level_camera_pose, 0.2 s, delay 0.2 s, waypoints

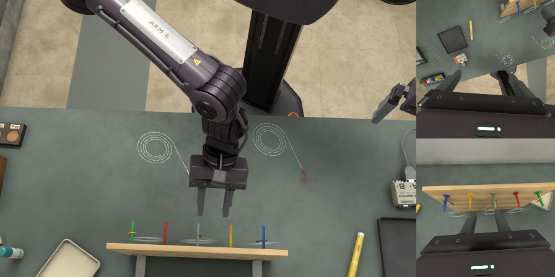R 9 789 132, -9 77 -63, -100 -9 3, 42. L 329 561 219, 0 100 0, -90 0 43, 110. Camera 1028, 0 94 34, 100 0 0
R502697283491577437400491503042 L582640305500600500410500543110

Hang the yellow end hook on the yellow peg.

R478697286485573433401484504042 L583640305500600500410500543110
